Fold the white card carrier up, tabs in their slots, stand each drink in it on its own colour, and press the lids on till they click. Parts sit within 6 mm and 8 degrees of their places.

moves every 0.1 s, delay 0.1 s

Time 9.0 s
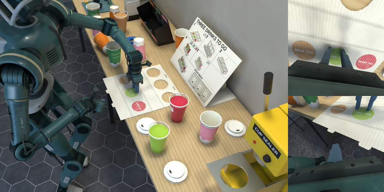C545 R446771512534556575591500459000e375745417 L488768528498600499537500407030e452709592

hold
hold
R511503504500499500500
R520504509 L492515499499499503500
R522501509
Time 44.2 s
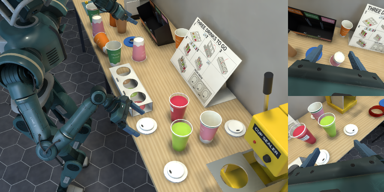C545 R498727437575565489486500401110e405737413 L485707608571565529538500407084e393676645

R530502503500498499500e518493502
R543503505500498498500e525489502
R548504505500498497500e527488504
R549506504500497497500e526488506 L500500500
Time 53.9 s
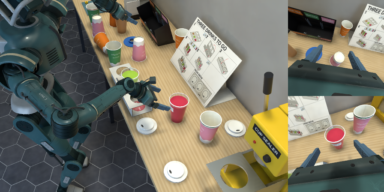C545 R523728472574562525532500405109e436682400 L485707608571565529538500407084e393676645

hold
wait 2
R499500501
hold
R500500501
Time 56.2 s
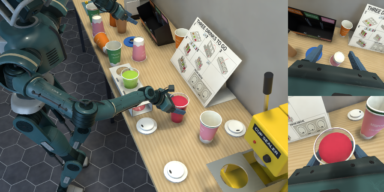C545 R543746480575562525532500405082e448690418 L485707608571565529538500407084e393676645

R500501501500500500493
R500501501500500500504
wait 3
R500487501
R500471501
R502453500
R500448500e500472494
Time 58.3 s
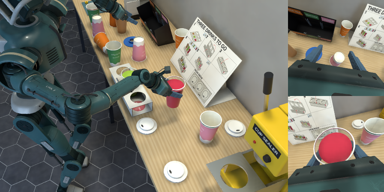C545 R532722485570562535545500411082e443677408 L485707608571565529538500407084e393675645

R449492522500482500500e485492481
R448493522500481500500e487494485
R449496521500482500500e488494487
R452502520501483500500
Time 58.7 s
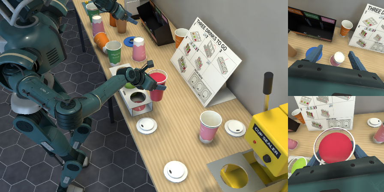C545 R511719493559562552566500425082e437674401 L485707608571565529538500407084e393675645

R457507518501484500500
R466509514500487500500
R476508510500491500500
R488503505500495500500
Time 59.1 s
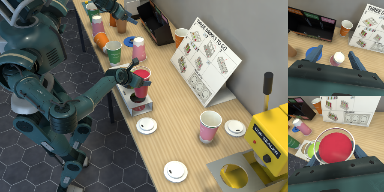C545 R495722500547562563580500440082e435675399 L485707608571565529538500407084e393676645

hold
hold
hold
R499499500
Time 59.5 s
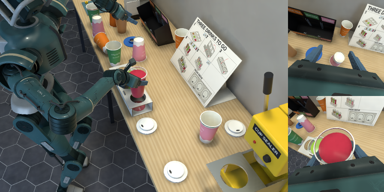C545 R493723500545562564582500442082e435675399 L485707608571565529538500407084e393676645

hold
hold
hold
R499511502
R498524504e503512503
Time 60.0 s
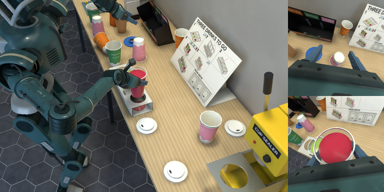C545 R493723501546562564582500442082e435676399 L485707608571565529538500407084e393676645

R497534503
R499535501
R499534500
R499528500
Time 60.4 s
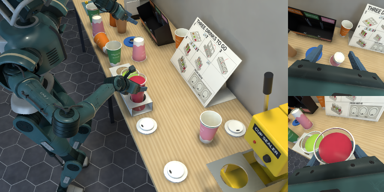C545 R492737502545562564582500442082e436685400 L485707608571565529538500407084e393676645

R499522499
R498516500
R499508501
hold
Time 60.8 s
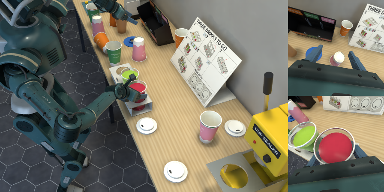C545 R493745501546561564582500442082e436690401 L485707608571565529538500407084e393676645

hold
hold
R500499500500500500500
hold
hold
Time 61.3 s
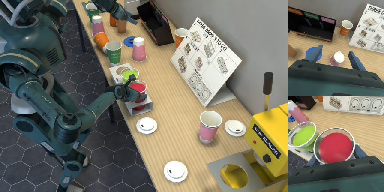C545 R493745501546561565582500442082e435690401 L485707608571565529538500407084e393676645

hold
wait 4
R500500500500500500514
hold
hold
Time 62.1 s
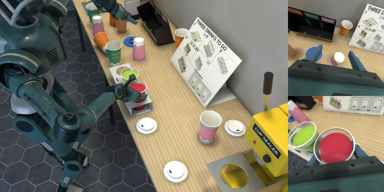C545 R493745502546561565582500442092e436690401 L485707608571565529538500407084e393676645

hold
R498499498
R492493491499500501500
R486485483
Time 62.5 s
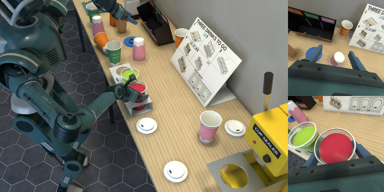C545 R492744501546561565582500442096e434689399 L485707608571565529538500407084e393676645

R482477476
R481474471500502500497
R481478464500508500500
R483485459500513501500e461494475
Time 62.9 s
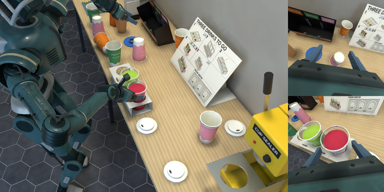C545 R485735490547562563580500440093e423683389 L485707608571565529538500407084e393676645

R486493455500516501500e459496477
R490499454499517501496
R493505453499518501500
R496506453499518500500
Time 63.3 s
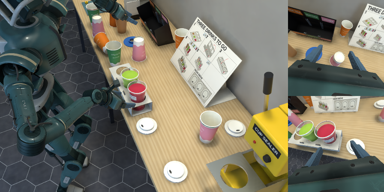C545 R480733472560563550564500423089e406682381 L485707608571565529538500407084e393676645

R496509452500518501500
R496509452500518501496
R497509453499518501500
R497508455499517500500
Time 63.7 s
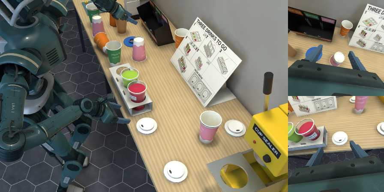C545 R478736454569563535545501411085e395682377 L485707608571565529538500407084e393676645

R496506464499513500500
R497504474499510501500
R499502487
R500501495500502500500
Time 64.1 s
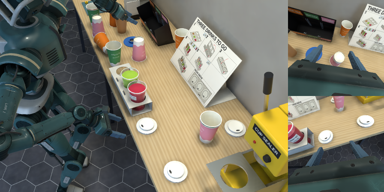C545 R477738439574564520526500404085e386680376 L485707608571565529538500407084e393676645

hold
hold
hold
B498496503
B495490509
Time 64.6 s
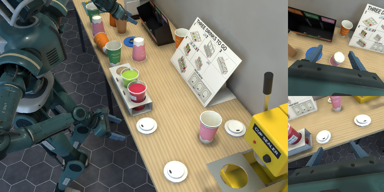C545 R477738438574564519525500403085e386680376 L485707608571565529538500407084e392676645

B492482515
B490476520
B488471524
B486467528
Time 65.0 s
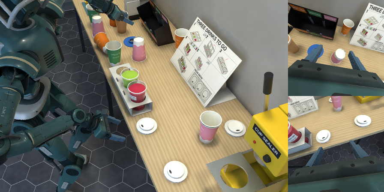C545 R477738435573564522529500404085e389680368 L476707606569565532542500409084e381676637

B485464530
B484464530
B485465529
B486468527
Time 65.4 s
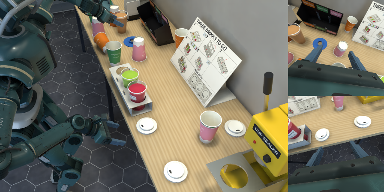C545 R476738430571564529537500407085e394680355 L461707600566564538550500413084e363676623

B488471525
B490476521
B492482515
B495489509
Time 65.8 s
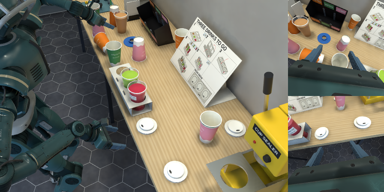C545 R476738426569564533543500410085e399680347 L450707595564564542555500417084e352676612

hold
hold
hold
hold
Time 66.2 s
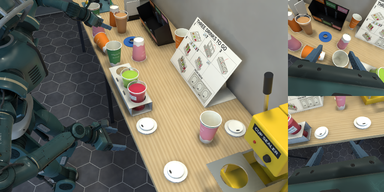C545 R476738425569564534544500410085e399680346 L448707594563565543556500417084e351676611

hold
L503504512500494500503
L507510526500488500506
L510514537500483500500
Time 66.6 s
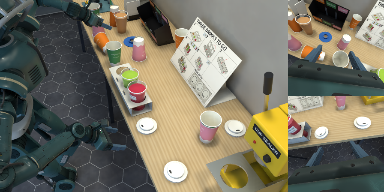C545 R476738425569564534544500410085e399680346 L449708597561564546561500420090e353677611

L510515541501481500504
L510515542501480499500
L510516542501480499503
L509516542501480500500
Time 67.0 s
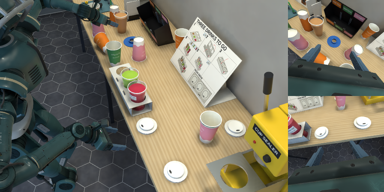C545 R476738425569564534544500410085e399680346 L453714614546564562580500440097e360680611

L509515542501480500504
L510516542500479499500
L510516542500479499503
L510516541501480500500
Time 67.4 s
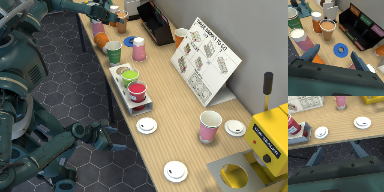C545 R476738425569564534544500410085e399680346 L456721632527563573594500465104e371685610

L509515540501480500504e532509492
L510515541501480499500e534508490
L510514539501481499500
L508513532501484500500
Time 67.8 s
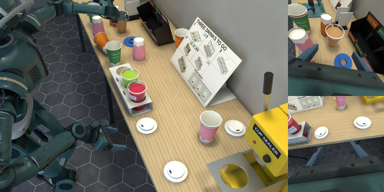C545 R476738425569564534544500410085e399680346 L460728649505562578600500494108e385689606

L506509524500488500500
L503504513500494499500
hold
hold
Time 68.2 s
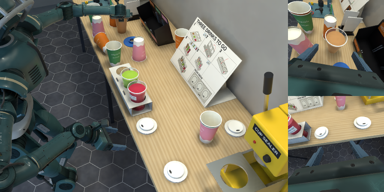C545 R476738425569564534544500410085e399680346 L462731658493562578600500508108e392691603

L501500500500500500500
hold
hold
hold
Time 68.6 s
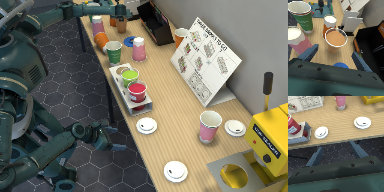C545 R476738425569564534544500410085e399680346 L462731657493562578600500508108e392691602

hold
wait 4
L497506509
L494513519
L494519526
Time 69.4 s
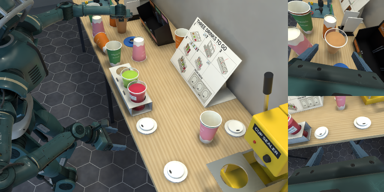C545 R476738425569564534544500410085e399680346 L461733661493562578600500508108e392691602

L496521527
L497522527
L498521526500500500494
L499517521
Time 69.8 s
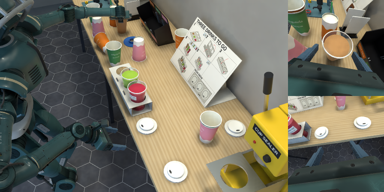C545 R476738425569564534544500410085e399680346 L459742673493562578600500509105e396694600

L500512514e511500493
L500506507e506497497
L500501503501500499475
L500501501
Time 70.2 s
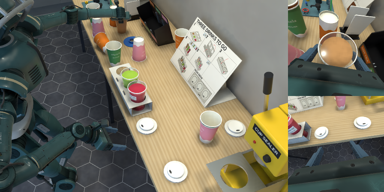C545 R476738425569564534544500410085e399680346 L459745676493561579600500509093e399694598

L500502502500500500500
L500502502
hold
hold
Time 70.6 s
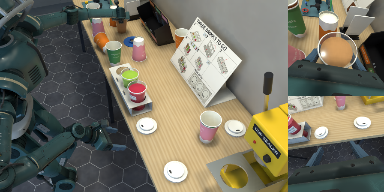C545 R476738425569564534544500410085e399680346 L459745677493561579600500509083e399694598

L500488501500500500492
L500472501
L500455501
L499450499
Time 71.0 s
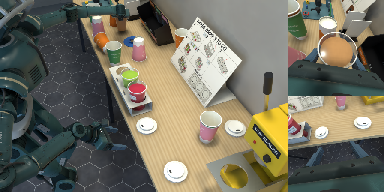C545 R476738426569564534544500410085e399680346 L459736677493562578600500509083e397690600

L499456499
L500469500
L500483500
hold
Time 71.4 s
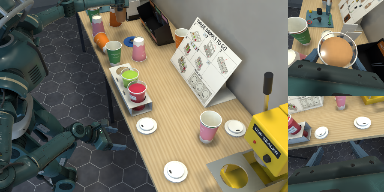C545 R476738425569564534544500410085e399680346 L459723677493562578600500509083e395685602

hold
hold
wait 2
L500494489500505500500
L500490477500510500500
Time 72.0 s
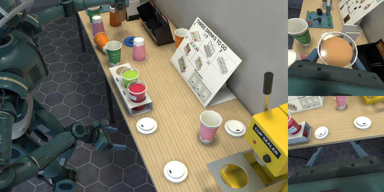C545 R476738425569564534544500410085e399680346 L459723677493561579600500509083e395685602

L498485465501514500500
L499483458501517500500
L501483454500519500500
L502484452500520500500
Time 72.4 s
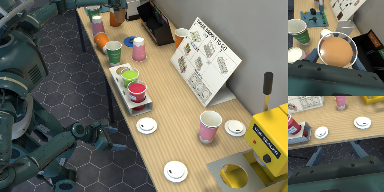C545 R476738425569564534544500410085e399680346 L459717662511561578599500486083e378683609

L504484451500520500500
L505484451500519500500
L506485451501519500500
L506486450501519500500
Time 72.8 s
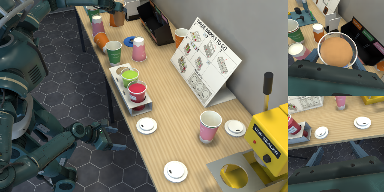C545 R476738425569564534544500410085e399680346 L461711642532562572591500460083e369681610

L506487449500520500500
L507488449500520500500
L507489449500520500500
L508490448501520500500
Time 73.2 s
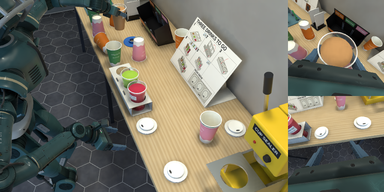C545 R476738425569564534544500410085e399680346 L464708624548562562579500438083e366680611

L507491448501520499500
L507493447500520499500e503497500
L507496447500520500500e505497500
L508498447500520500500e509499499
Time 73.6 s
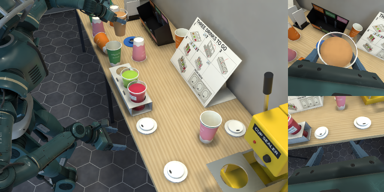C545 R476738425569564534544500410085e399680346 L467705600565562544555500417083e367679611

L507501447500520500500
L506503448500519500500
L506507448500520500500
L506512449500520500500
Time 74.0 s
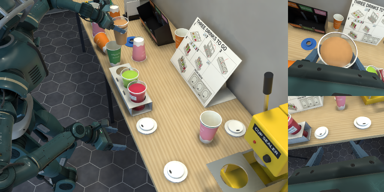C545 R476738425569564534544500410085e399680346 L470706578575562524530500405083e372680610

L505517451500519499500
L504522455500519499500
L503527461500519500500
L503528469500517500500e506506498
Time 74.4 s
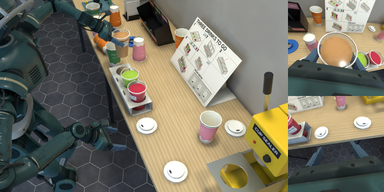C545 R476738425569564534544500410085e399680346 L473714558579561502502500400083e376685609

L502525477500513500500
L501517485500509500500
L499509492500505500500
L499502498
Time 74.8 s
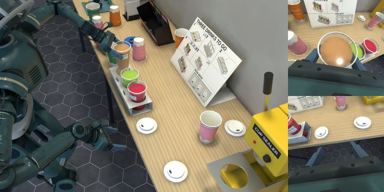C545 R476738425569564534544500410085e399680346 L474724549578562488485500401083e378686608

hold
hold
hold
L500510498499500499500
L500522496499500498500
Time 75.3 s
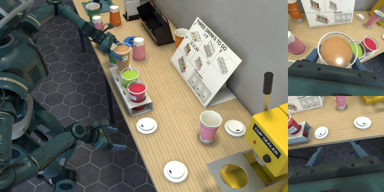C545 R476738425569564534544500410085e399680346 L474724549578562488484500401083e378687608

L500532496
L500533498
L499531499
L499527500
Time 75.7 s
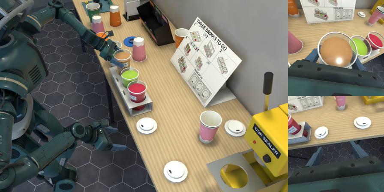C545 R476738425569564534544500410085e399680346 L474736548579561487484499401083e379692607

L500520500
L500515500
L499507500
L498504500500500500500
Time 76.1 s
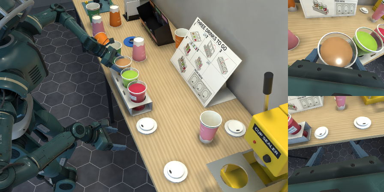C545 R476738425569564534544500410085e399680346 L474745548579560487484500401083e379696606

hold
hold
L500499500500500500500
hold
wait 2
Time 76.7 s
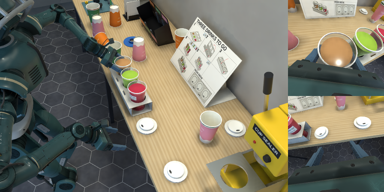C545 R476739425569564534544500410085e399681346 L474745548579559487484500401083e379696606

R506503512 L500499500500500500513
R514507525500499500500 L498499500
R520510536500498500500 L488495503500500501500
R523511541501498499500 L477487505
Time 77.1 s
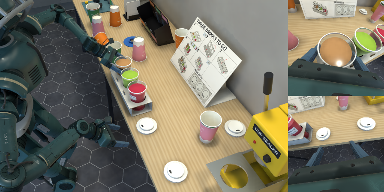C545 R481741434568564535546500411085e410685350 L472744548579560487484499401096e377695607

R523511544 L468476507500500501500
R523512545501499499500e543519532 L465470508500499501500
R523512544500498499500e540516535 L466466514500496501500
R522511541500498499500e533515533 L470464521500493501495
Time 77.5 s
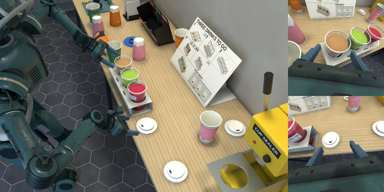C545 R490746453568563537548500412085e428693363 L459732552579560489486499401096e364686611

R518509534e525512528 L477466532500491502500
R513507525501499500500e517508521 L484469541500490502492
R507504513 L490475548500490502500
L494478552501490502500
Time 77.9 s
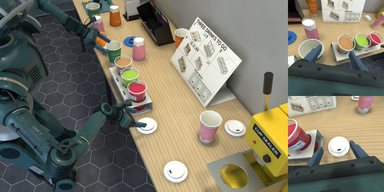C545 R496749463568562539549500413085e435696372 L452720565578562498498499400088e352678611

L496480552501490502500
L497481550500490502496
L497484541500492501500
L498488530500495501500
